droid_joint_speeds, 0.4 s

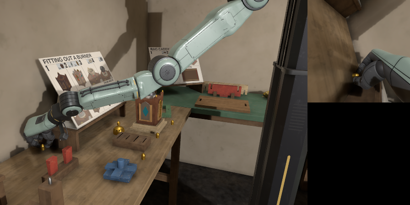R joints -33 43 35 -43 -42 19, 784 320 25, 30 -41 -86, 88 47 9, 4, tips 20 39 148, 21 73 150, 8 52 89, -13 48 80. Torso joints 663. Base. Camera 126 938 455, 29 -91 -30, -95 -31 2

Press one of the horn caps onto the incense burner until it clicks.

[-0.02, -0.09, 0.29, 0.12, -0.16, -0.17, 1.00, 0.001, 0.020, -0.007, 0.005, -0.021, -0.006, 0.000, 0.000, -0.006, 0.000, 0.000, -0.008, 0.000, 0.000, 0.000, 0.000]
